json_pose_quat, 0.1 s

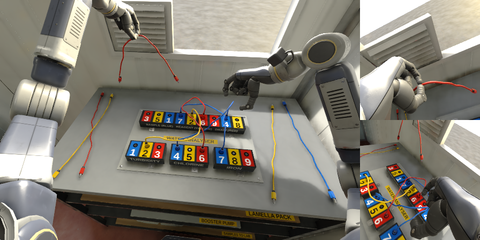R 515 -124 1053, -19 29 -94, 84 54 0, 39, tips 15 10 115, 15 84 116, 6 44 74, -10 40 66, -22 39 60. L 713 219 1160, 14 -24 -96, -99 -9 -12, 0, tips 18 -38 107, 20 -52 108, 6 -45 63, -10 -43 56, -22 -42 51. Base. Camera 114 7 1386, 68 6 -73, 9 -100 0
{"right": {"position": [0.515, -0.124, 1.053], "rotation": [0.154, -0.470, -0.865, -0.086], "gripper": 0.039, "thumb": [0.015, 0.010, 0.115], "index": [0.015, 0.084, 0.116], "middle": [0.006, 0.044, 0.074], "ring": [-0.010, 0.040, 0.066], "little": [-0.022, 0.039, 0.060]}, "left": {"position": [0.713, 0.219, 1.160], "rotation": [0.040, 0.725, -0.674, 0.133], "gripper": 0.000, "thumb": [0.018, -0.038, 0.107], "index": [0.020, -0.052, 0.108], "middle": [0.006, -0.045, 0.063], "ring": [-0.010, -0.043, 0.056], "little": [-0.022, -0.042, 0.051]}, "base": [0.000, 0.000, 0.000]}

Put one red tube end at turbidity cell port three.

{"right": {"position": [0.513, -0.069, 1.053], "rotation": [0.154, -0.471, -0.865, -0.087], "middle": [0.007, 0.044, 0.074], "little": [-0.021, 0.039, 0.060]}, "left": {"position": [0.688, 0.240, 1.194], "rotation": [0.045, 0.716, -0.678, 0.157], "gripper": 0.001, "thumb": [0.018, -0.045, 0.103], "index": [0.021, -0.046, 0.104], "middle": [0.007, -0.045, 0.063], "ring": [-0.010, -0.042, 0.056], "little": [-0.021, -0.041, 0.051]}}
